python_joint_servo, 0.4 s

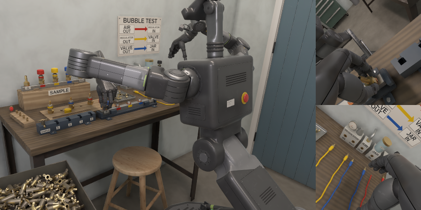R joints 119 58 -71 122 -97 98 -119, 452 -222 235, 0 0 -100, 100 0 0, 96, tips 15 -12 123, 21 106 124, 4 106 125, -13 107 122, -28 104 102. L joints 113 42 -108 87 124 -111 -139, 444 257 52, -1 -1 -100, 100 -9 -1, 12, tips 20 -33 124, 24 -59 125, 5 -61 125, -10 -43 56, -22 -42 51. Torso joints 168. Base. Camera -509 857 479, 67 -66 -35, -69 -73 6
right.servo_j([2.082, 1.016, -1.242, 2.121, -1.685, 1.704, -2.070])
right.gripper.move(0.096)
right.move_thumb(0.015, -0.012, 0.123)
right.move_index(0.021, 0.106, 0.124)
right.move_middle(0.004, 0.106, 0.125)
right.move_ring(-0.013, 0.107, 0.122)
right.move_little(-0.028, 0.104, 0.102)
left.servo_j([1.978, 0.725, -1.877, 1.523, 2.167, -1.929, -2.424])
left.gripper.move(0.012)
left.move_thumb(0.020, -0.033, 0.124)
left.move_index(0.024, -0.059, 0.125)
left.move_middle(0.005, -0.061, 0.125)
left.move_ring(-0.010, -0.043, 0.056)
left.move_little(-0.022, -0.042, 0.051)
torso.move(0.168)
base.move(0.000, 0.000, 0.000)

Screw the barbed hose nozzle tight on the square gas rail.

left.servo_j([1.980, 0.723, -1.877, 1.525, 2.164, -1.931, -2.428])
left.gripper.move(0.019)
left.move_thumb(0.019, -0.030, 0.124)
left.move_index(0.024, -0.063, 0.126)
left.move_middle(0.005, -0.064, 0.125)
left.move_ring(-0.010, -0.043, 0.055)
left.move_little(-0.021, -0.041, 0.051)
